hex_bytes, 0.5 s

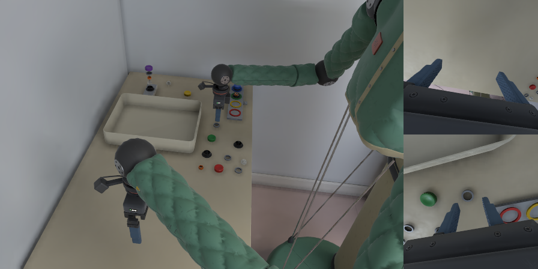R 116 945 1229, 0 100 0, 12 0 99, 46. L -114 728 515, 0 100 0, 12 0 99, 110. Base. Camera 1803, 3 65 76, 100 -4 0

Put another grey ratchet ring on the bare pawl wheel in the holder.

8017D08908008008009487FD8017FD800800800000800800800
